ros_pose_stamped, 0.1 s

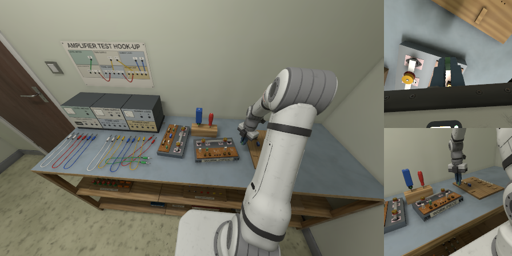R 553 -117 107, 0 -1 -100, -84 -55 0, 8. Base. Camera 6 157 717, 73 6 -68, 9 -100 0
pose: {position: {x: 0.5527, y: -0.1167, z: 0.1075}, orientation: {x: 0.879, y: -0.477, z: 0.000, w: 0.003}}
gripper: {position: 0.0080}
base: {forward: 0.0000, left: 0.0000, turn_left: 0.000}

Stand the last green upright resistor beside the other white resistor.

pose: {position: {x: 0.5462, y: -0.0743, z: 0.0989}, orientation: {x: 0.792, y: -0.610, z: 0.000, w: 0.003}}
gripper: {position: 0.0000}
